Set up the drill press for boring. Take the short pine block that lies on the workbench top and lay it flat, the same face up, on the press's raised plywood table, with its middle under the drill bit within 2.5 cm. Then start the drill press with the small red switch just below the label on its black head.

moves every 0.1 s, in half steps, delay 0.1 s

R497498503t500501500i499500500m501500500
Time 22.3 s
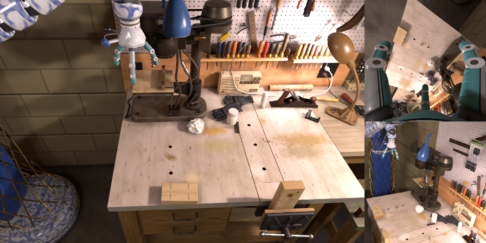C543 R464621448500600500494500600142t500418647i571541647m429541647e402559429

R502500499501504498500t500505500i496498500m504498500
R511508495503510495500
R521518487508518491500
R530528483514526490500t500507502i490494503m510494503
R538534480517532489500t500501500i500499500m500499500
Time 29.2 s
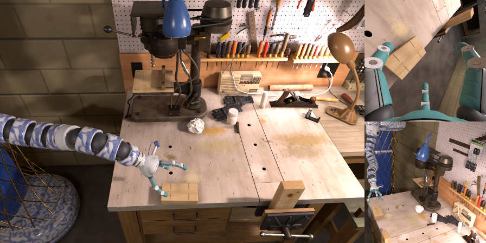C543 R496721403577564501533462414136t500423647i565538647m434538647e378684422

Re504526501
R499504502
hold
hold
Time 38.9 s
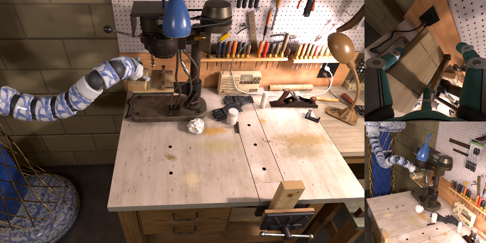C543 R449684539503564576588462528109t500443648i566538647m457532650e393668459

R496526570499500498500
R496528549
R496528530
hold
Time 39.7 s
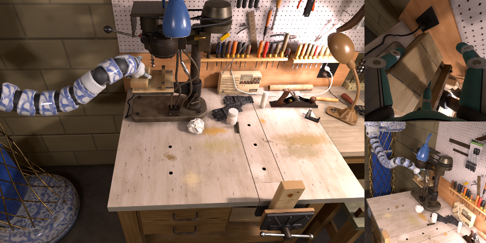C543 R448691553503564576588462528108t500444648i566538647m456533650e392670470

Rm487507499
Rm483509497
R496500501t500490499m484507496
Rt500488498m489502497
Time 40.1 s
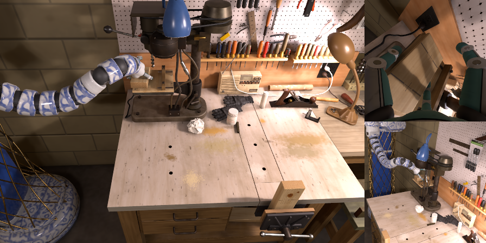C543 R448691553504565576588462528126t500436649i566538647m440541648e391670470

Rt500489498m495497499
R499500502
Rt500498499m500497500
hold
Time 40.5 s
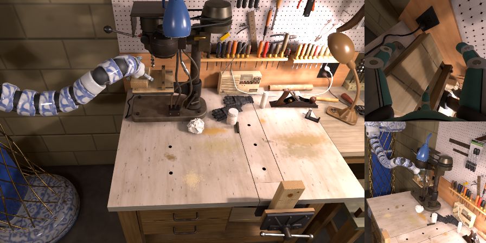C543 R448691553504565576588462528135t500426647i566538647m435539647e391671470

hold
R496480493502502499500m500499500
R493460483506506498500
R488436472510512497500
R480426468513520496500
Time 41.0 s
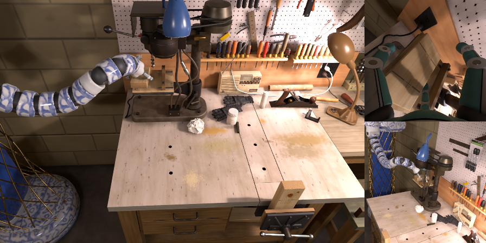C543 R448688551506563577588461526134t500426647i566538647m435537647e391670469

R476440476515528495500
R473462487515536494500e443546475
R470484498512540492500e431554485
R468492505512542490500e425556493
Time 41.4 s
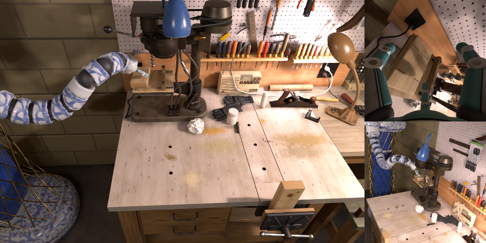C543 R445678547521557580590457507134t500426647i566538647m435537647e384675464

R467496508512542490500e423556500
R469498507512544490500e423552506
R467496510512544490500
R467498510512542490500
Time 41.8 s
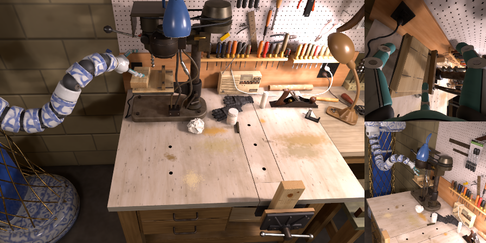C543 R441678547544550574586452481134t500426647i566538647m435537647e371684463

R467496510512542490500
R469500507510542491500
R471496507509544489500
R471498507510544491500
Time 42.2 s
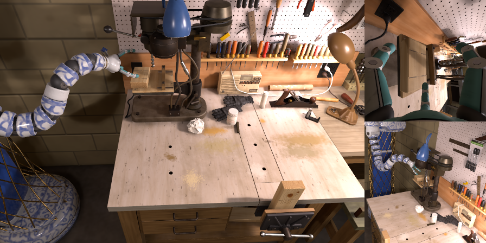C543 R436677548565543563575450457134t500426647i566538647m435537647e359691467

R469496509512544490500
R469496509512544490500
R471500508510544491500e440524557
R471500507509544489500e444520558
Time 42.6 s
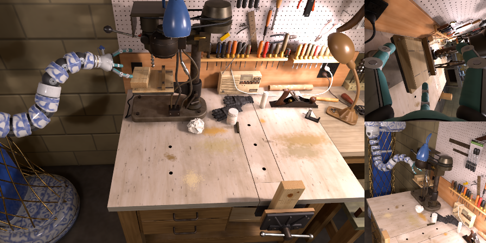C543 R432677548581535546558450436134t500426647i566538647m435537647e347696476

R473500506509544489500
R475506507509542489500
R482526509507540488500
R490546509506538486500
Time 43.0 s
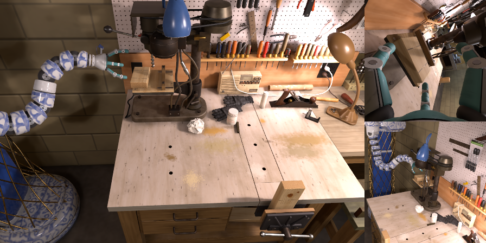C543 R428678549592528526537451421134t500426647i566538647m435537647e337700486

R507554510503532482500
R526550509501526483500
R542534507500518485500
R554518505501510489500
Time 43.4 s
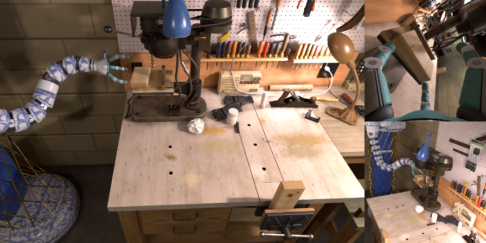C543 R431686550598519509517451415134t500426647i566538647m435537647e331706494

R557502504502504491500
R559500501500500494500
R556500500500500492500m501500500
R555500503500498492500t500499500m501500499
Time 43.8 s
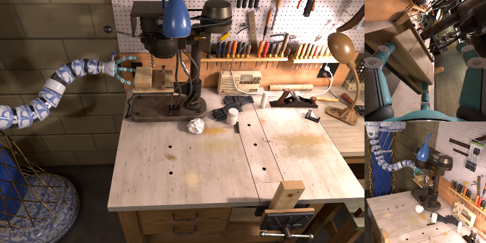C543 R441687550599513506512450414134t500426647i566538647m435537647e335707498

R551502502500500494500
R542498502500498494500
R526496503t500500499e520494496
Rt500501499m500500501
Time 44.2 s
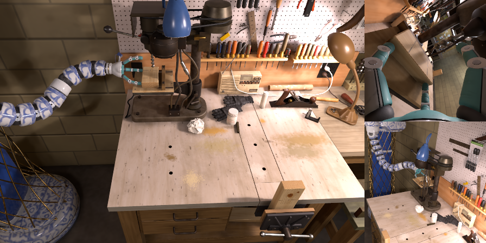C543 R449688551599509506510450414135t500425647i566538647m436537646e339706499

Rt500502499
Rt500502500
Rt500501501m500499501
R498498501t500500501m500499500
Rt500499501
hold
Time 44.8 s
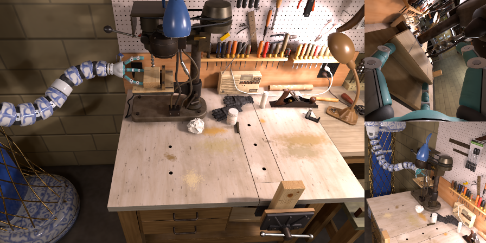C543 R450688551599509507510450414134t500426647i566538647m435537647e341706499

R498498499
Rm500501500
hold
R498498501
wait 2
R484486503
R472470504502498499500
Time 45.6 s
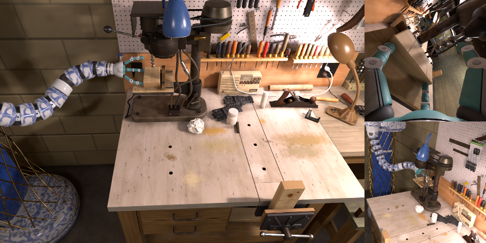C543 R450687551599509507510450414134t500425647i566538647m435538647e341706498

R467442510500490500500
R473420514501482502500
R486406515501480502500
R500408513501482502500e534452488
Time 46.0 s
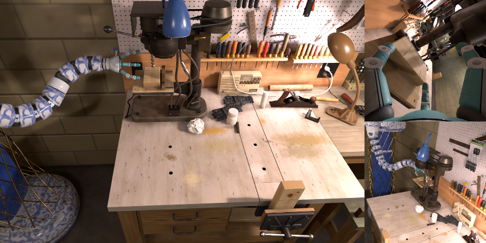C543 R446678552599510513516450415134t500425647i566538647m435538647e340703497

R509418510e534454496
R510434507e530460502
R507454502
R504464499
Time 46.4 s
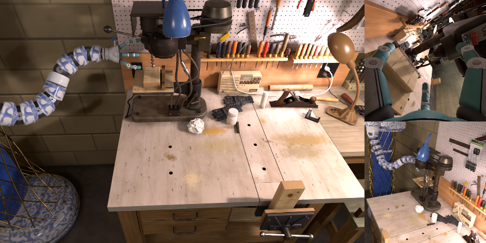C543 R447664554598510519522451416134t500425647i566538647m435538647e346695496

R499470498
R498470501
R498470501
R500470500
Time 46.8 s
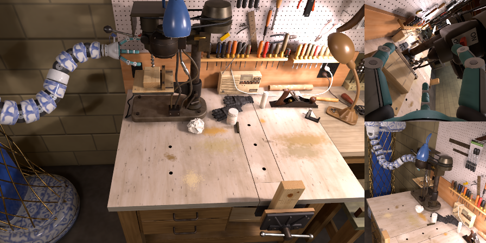C543 R447659554598510519522450416127t500425647i556532649m435538647e348692497

R501476502
hold
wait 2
R502484501
R502480501
